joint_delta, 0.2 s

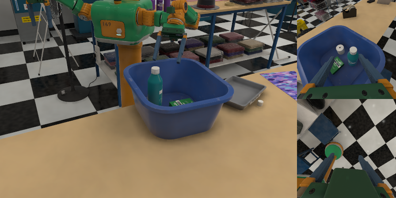R joints 142 45 -112 75 -59 115 -151, 346 -252 239, 0 0 -100, 0 -100 0, 80. L joints 91 85 -63 99 -97 70 13, 459 373 196, 75 0 -66, -1 -100 -1, 80. Torso joints 674. Camera 1315 581 553, -81 -26 -52, -31 95 1

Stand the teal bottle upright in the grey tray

L443474467498490423499500
